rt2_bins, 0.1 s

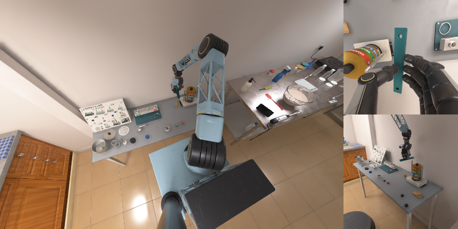R 797 -222 276, 1 0 -100, 25 97 0, 9, tips 0 -17 174, 30 16 177, 0 15 177, -30 15 177. Camera 3 176 1202, 48 -20 -85, -39 -92 0

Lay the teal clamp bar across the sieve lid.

0 126 121 134 128 127 109 255 128 127 128 128 128 128 128 128 128 128 128 128
